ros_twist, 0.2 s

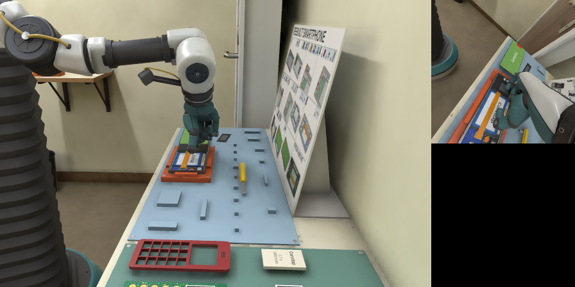R 488 -452 844, -8 -15 -99, 43 89 -17, 29, tips 16 16 107, 16 77 107, 7 43 74, -10 40 66, -21 39 59. Base. Camera 243 -1160 1132, 36 87 -34, 92 -39 0

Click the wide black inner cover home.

twist: {linear: {x: -0.002, y: 0.002, z: -0.031}, angular: {x: -0.02, y: -0.02, z: 0.05}}
gripper: {position: 0.031}
thumb: {thumb_x: 0.000, thumb_y: 0.000, thumb_z: 0.000}
index: {index_x: 0.001, index_y: 0.006, index_z: -0.001}
middle: {middle_x: 0.000, middle_y: 0.000, middle_z: 0.000}
ring: {ring_x: 0.000, ring_y: 0.000, ring_z: 0.000}
little: {little_x: 0.000, little_y: 0.000, little_z: 0.000}
cmd_vel: {linear: {x: 0.000, y: 0.000}, angular: {z: 0.00}}
